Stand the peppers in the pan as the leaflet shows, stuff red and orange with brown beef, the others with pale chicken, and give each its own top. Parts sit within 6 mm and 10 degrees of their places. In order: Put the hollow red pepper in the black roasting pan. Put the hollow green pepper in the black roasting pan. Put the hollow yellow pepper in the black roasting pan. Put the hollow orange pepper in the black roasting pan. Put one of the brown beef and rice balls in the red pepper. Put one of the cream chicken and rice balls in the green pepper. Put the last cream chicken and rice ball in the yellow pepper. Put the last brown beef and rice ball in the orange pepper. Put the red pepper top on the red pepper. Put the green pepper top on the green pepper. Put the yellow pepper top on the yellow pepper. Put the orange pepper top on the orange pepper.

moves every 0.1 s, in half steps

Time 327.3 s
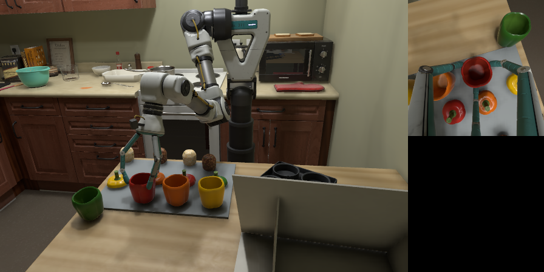C524 R451617439483591462441521578073t500459699i538522699m463521699e509596531

R503474503
R506448502499496502500
R513416501499490502500
R528394500500484500500
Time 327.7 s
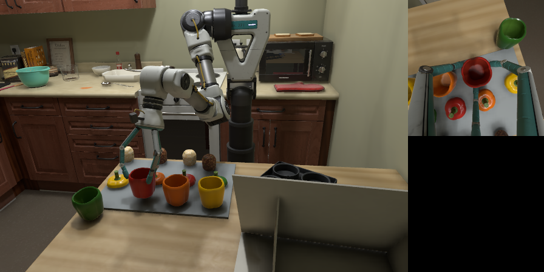C524 R452611439483591462440521577072t500460699i538522699m463521699e509594528

R550382498500478500500e500460451
R578394499500474500500e514464460
R605414496500472500500
R624440497500468500500e556470488
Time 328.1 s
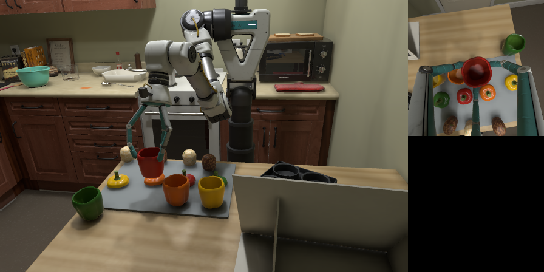C524 R463593438488591459430521568072t500460699i538522699m463521699e512588522

R633462495500466500500e571474500
R638482494500464500500m515493498
R640496493500462500500
R638506492500462500500e538506528
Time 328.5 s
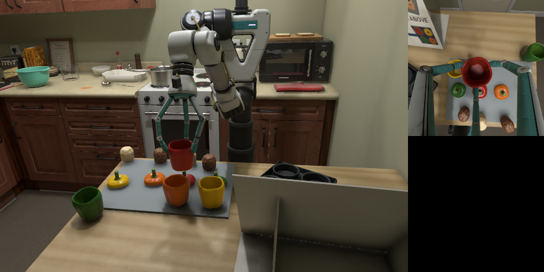C524 R485589437496591458418521553072t500460699i538522699m463522699e523585524

R639508490500460500500e519514527
R638512492498460499500e507518526
R638510492499460497500e505514521
R640508495501460498500e507510516
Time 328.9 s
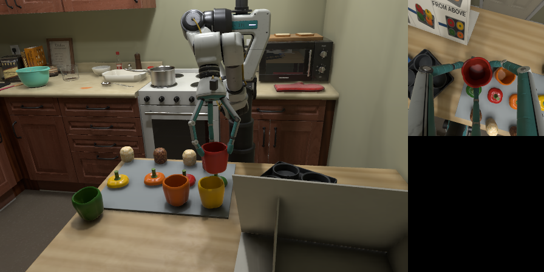C524 R509591435505591458408521533072t500460699i538522699m463522699e527587529

R640506495501460498500e505504509
R640506495501462498500e497504503
R640508495501464498500e478508496
R640508495501466498500m514491498e460508486
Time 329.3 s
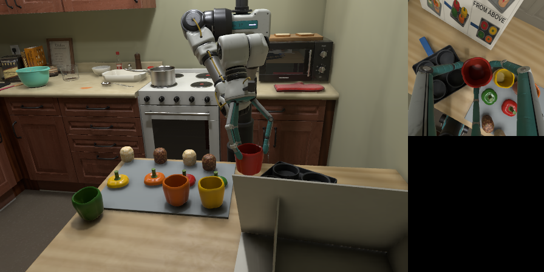C524 R532593434515591461403521512072t500460699i538522699m463522699e526588530

R640512493501468498500e451504476
R636512493499470497500e448498469
R631512494499474497500e448490462
R614512495499480497500e453486462
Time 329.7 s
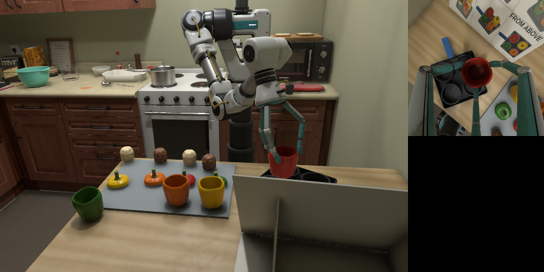C524 R555595433521591464402521495072t500460699i537522699m463522700e519588525

R589508497499486497500e460482465
R556506499e472486474
R530500499499494497500
hold
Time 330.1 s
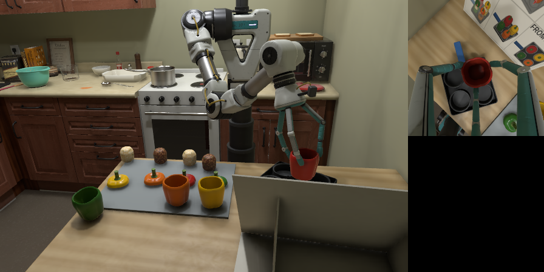C524 R567597433523591465403521489072t500460699i537522699m463521700e513586521

R504496501501498498500
hold
hold
R504510501e483502495
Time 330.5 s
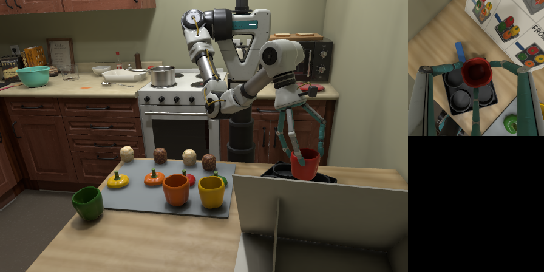C524 R568597433524591466403522488072t500460699i537522699m463521700e513586520

R504524500e467506496
R503546499e463512502
R501562498e471518512
R502568501e481522521
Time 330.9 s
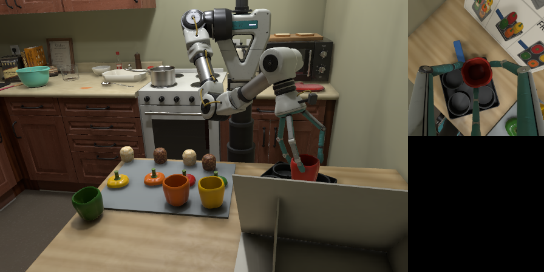C524 R568603432524591466403522488072t500460699i537522699m463521700e508587521

R502564501e486522520
R504554501
R504548501
R502538501
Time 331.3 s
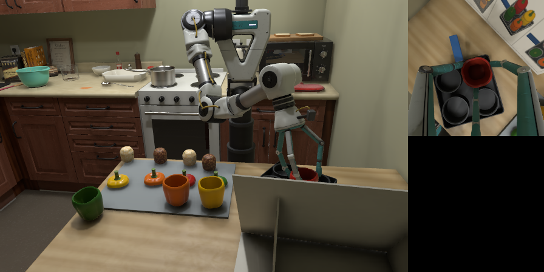C524 R568612432524591466403522488072t500460699i537522699m463521700e507591524

R501528503t500507499i490493498m511494498
R501516503t500502500i496498500m504498500
R501508503t500499500i501500500m499500500
Rt500499500i501501500m499501500
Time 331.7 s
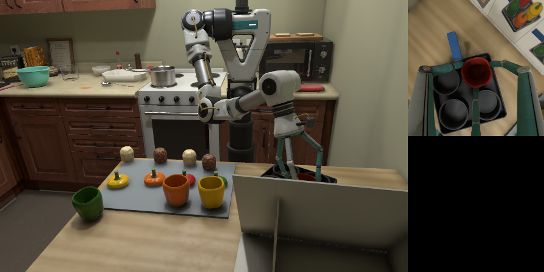C524 R568617432525591466403522488074t500459699i538523700m462522700e506592526

Rt500498500i502501500m499501500
Rt500498500m498501500
Rt500497500i503502500m497502500
Ri502501500m498501500
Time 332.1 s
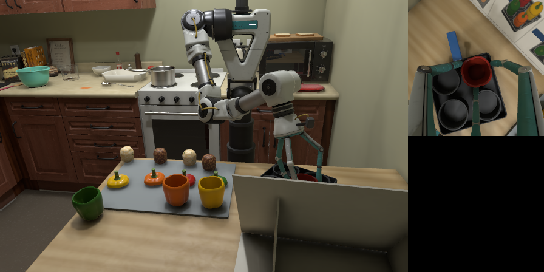C524 R568618432525591466403522488081t500455699i541524699m459524700e506592526

Rt500497500i501500500
R504490501i499499500
R504476501
R496452500t500494500i504502500m495502500
R483430500499502502500i505503500m495503500
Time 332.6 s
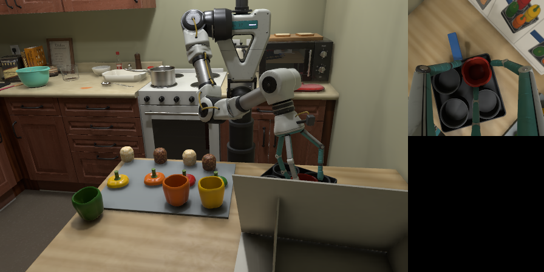C524 R568615432525591466403522488084t500451699i542524699m458524700e507592525

R455424499499506502500e485484477
R421436499500512500500e465494484
R389456497500516500500e448504495
R373470495500520500500e442508501
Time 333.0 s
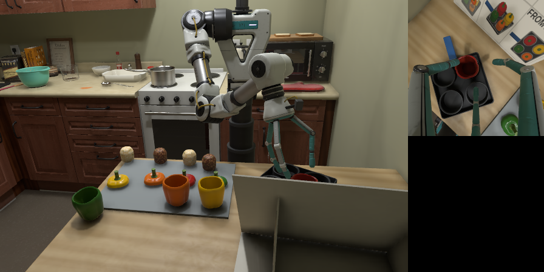C524 R557604431523591464403522494093t500447699i546527699m454527700e502590522

R369478495500522500500
R369480495500524500500
R369484495499526502500
R369486495501528503500e447506505
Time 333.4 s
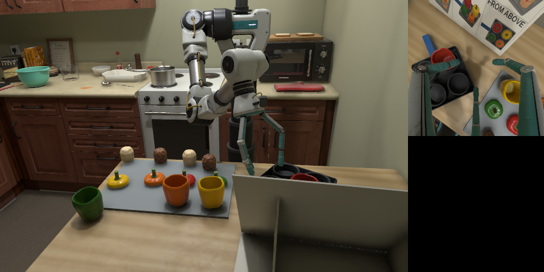C524 R534601430518590461403522506093t500447699i546527699m454527700e493592524

R371488494501530503500e445502502
R369488494502530501500e445500502
R369488494500530500500e448500505
R369490495499532502500e450500506
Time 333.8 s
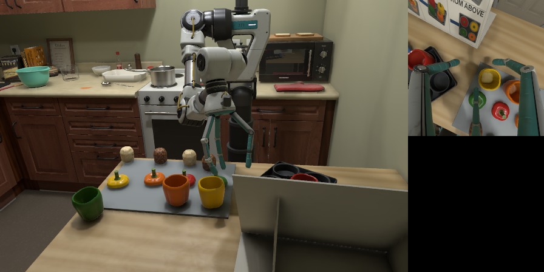C524 R512600428511591460405522523093t500447699i546527699m454527700e485593524

R370492496499534502500e451498504
R369494495501534503500e451496504
R371494494500532500500e452494502
R369494494499532502500e452492502
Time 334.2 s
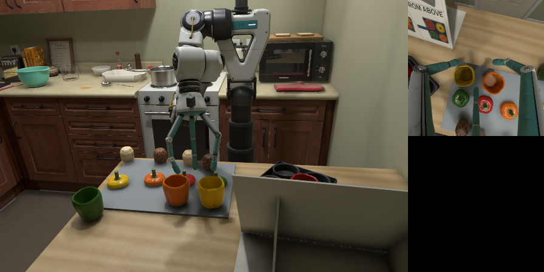C524 R492599427504591458410522538093t500447699i546527699m454527700e477592525

R371496494499532502500e452492502
R369498495499532502500e452490501
R369500495499532502500e451486500
R369500494500530500500e451484500
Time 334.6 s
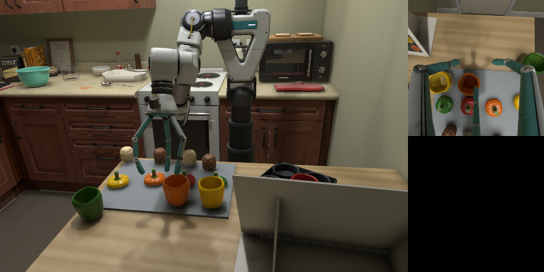C524 R469599425496591458419522554093t500447699i546527699m454527700e469591526

R369500494499530502500e449482499
R369502494499528502500e451480500
R369506494499526502500e451480500
R369508495500524500500e451478500
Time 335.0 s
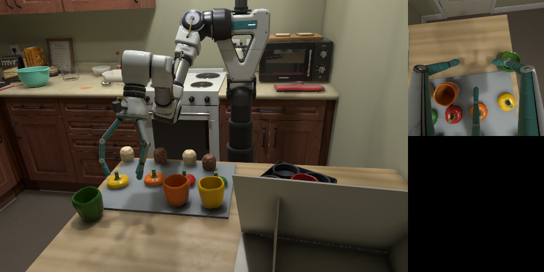C524 R444600424489591460430521568093t500447699i546527699m454527700e461588526

R373512495500522500500e451478500
R377514495499520502500e451476500
R396514496499516502500
R422510497499510502500
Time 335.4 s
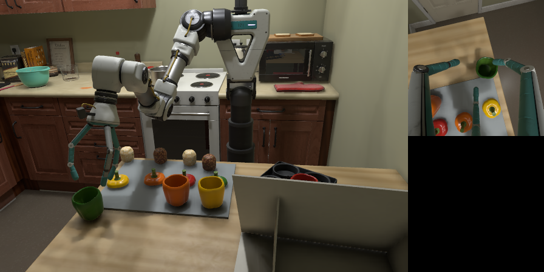C524 R425602423485591462438521575093t500447699i546527699m454527700e453585526

R451506500499506502500
R476502501
hold
hold
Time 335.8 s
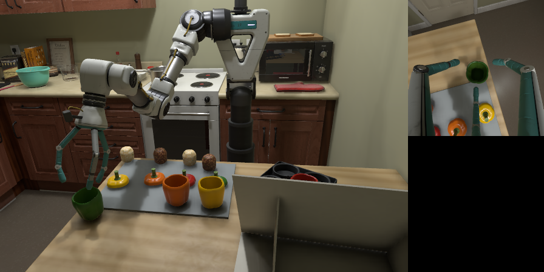C524 R416604422483591462440521577093t500447699i546527699m454527700e451583526

hold
R502504501504504500500
R503512499509508499500
R501526496516512498500
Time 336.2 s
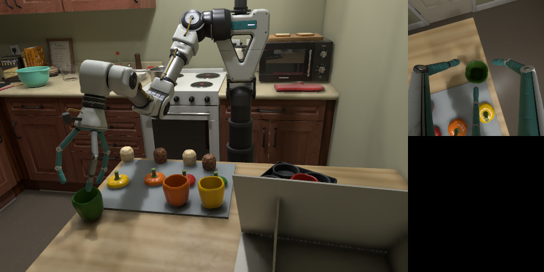C524 R416605422482592465442519579093t500447699i546527699m454527700e451583525

R500536496518514498500
R500548500515512500500
R501554503t500503500i498498500m502499500
R504550506i497498500m503498500
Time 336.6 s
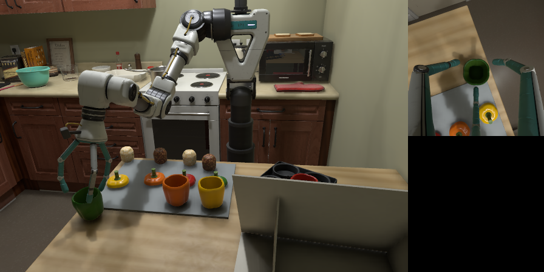C524 R415612422481595474447513584093t500448699i546526699m454527700e453581521

R503538508t500507500i491495499m509495499
R502520505t500504500i497498500m503498500
R500510504t500505500i496498500m504497500
R501504503t500505500i496498500m499500500
